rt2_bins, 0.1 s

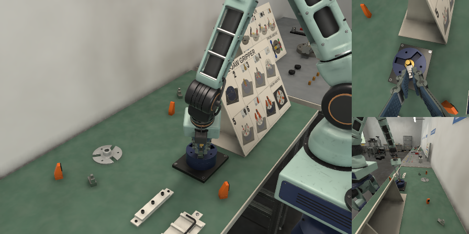R 375 78 942, 25 -38 -89, -84 -54 0, 11. Base. Camera -88 747 1573, 54 -64 -54, -76 -65 0

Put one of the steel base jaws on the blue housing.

0 128 128 126 128 128 128 255 128 128 128
